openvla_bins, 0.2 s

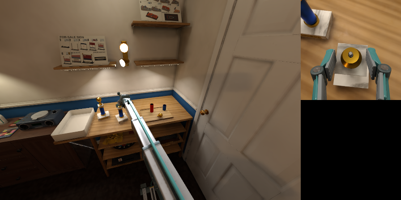R -328 56 1069, -46 32 83, 77 -32 55, 49. Camera 783, 0 -86 -50

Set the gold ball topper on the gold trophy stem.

147 127 113 126 125 126 131
